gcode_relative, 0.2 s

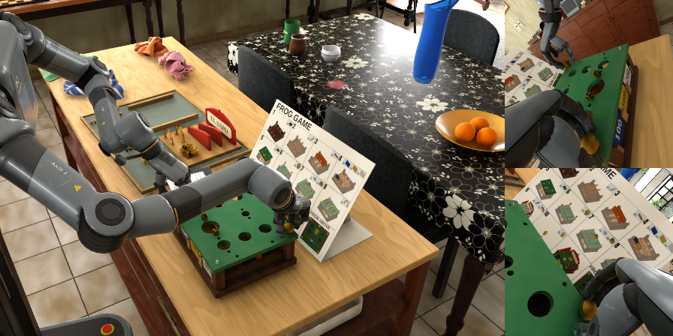R 680 -246 130, -1 -2 -100, 81 59 -2, 32, tips 16 23 123, 26 71 124, 6 71 124, -13 41 66. L 426 -53 132, -1 0 -100, -82 57 1, 32, tips 17 -23 123, 26 -71 124, 6 -71 125, -13 -40 66. Base. Camera 327 -1125 983, 23 78 -58, 96 -29 -1

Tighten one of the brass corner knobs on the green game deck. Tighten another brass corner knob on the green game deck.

T1 G91 G1 X0.1 Y-0.8 Z0.6 A0.3 B0.0 C17.9 S31.8
T2 G91 G1 X0.4 Y-0.4 Z0.2 A-0.1 B-0.1 C17.7 S31.7
